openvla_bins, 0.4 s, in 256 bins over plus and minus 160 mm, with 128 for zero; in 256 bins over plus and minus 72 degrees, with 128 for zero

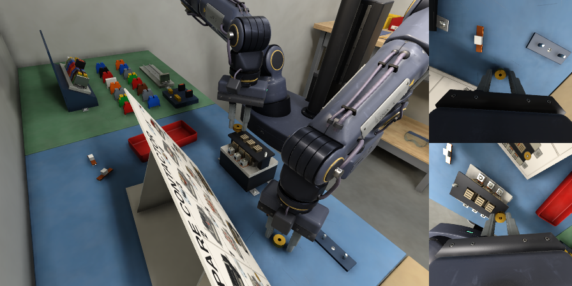R 62 -49 650, -5 79 61, -96 -20 19, 23. L 135 195 507, -5 79 61, 78 41 -47, 37. Camera 479, 5 -79 -61

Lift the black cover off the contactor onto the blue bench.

124 112 126 128 136 134 45 127 100 118 128 137 134 87
